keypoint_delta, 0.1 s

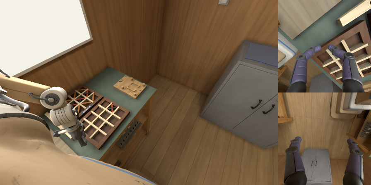R 450 349 -61, 0 100 0, -85 0 52, 126, tips 0 -74 146, 0 74 147. L -280 635 240, 0 100 0, -40 0 92, 18, tips 0 18 147, 0 -17 146. Base. Head 31 49. Camera 692, 0 75 66, 100 0 0

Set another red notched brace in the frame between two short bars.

R500500500500500500500500500 L473500454501500494500500504i500500501 B500500500
